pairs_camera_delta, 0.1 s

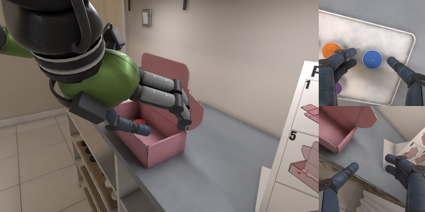R 2 26 276, 59 46 66, 80 -34 -49, 50, tips 0 -34 145, 12 33 147, -12 33 146. L -175 -59 784, 9 83 55, 72 32 -61, 58, tips 0 38 145, 12 -37 147, -12 -37 147. Base. Camera 313, 5 -91 -42

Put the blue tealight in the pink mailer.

R: position x=+0 y=+0 z=+0 grip=+1 thumb thumb_x=+0 thumb_y=+0 thumb_z=+0 index index_x=+0 index_y=+0 index_z=+0 middle middle_x=+0 middle_y=+0 middle_z=+0 | L: position x=+0 y=+5 z=+2 rotation rx=+0.1 ry=+0.0 rz=-0.1 grip=+1 thumb thumb_x=+0 thumb_y=+0 thumb_z=+0 index index_x=+0 index_y=+0 index_z=+0 middle middle_x=+0 middle_y=+0 middle_z=+0 | base forward=+0 left=+0 turn_left=+0.0
